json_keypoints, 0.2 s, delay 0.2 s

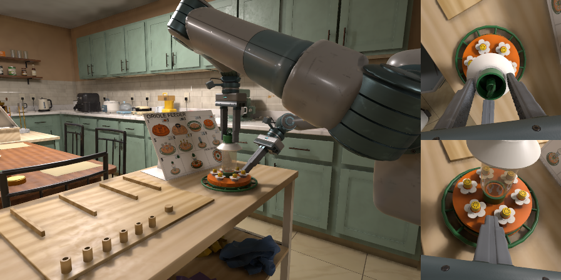R 639 -31 869, 15 70 -70, 98 -20 1, 0. L 653 41 1002, 0 0 -100, 100 1 0, 57. Base. Camera -90 626 1154, 82 -55 -17, -56 -83 0
{"right": {"points": [621.6, -115.2, 952.4, 629.4, -29.1, 868.6, 649.0, -33.1, 868.7]}, "left": {"points": [653.1, 40.7, 1122.3, 691.9, 41.5, 1002.4, 614.9, 40.9, 1002.2]}, "base": [0.0, 0.0, 0.000]}

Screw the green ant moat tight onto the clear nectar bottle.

{"right": {"points": [621.9, -114.5, 947.6, 629.2, -29.3, 862.9, 648.8, -33.3, 862.9]}, "left": {"points": [654.0, 40.7, 1121.9, 684.5, 46.6, 1001.9, 623.4, 35.8, 1001.9]}}
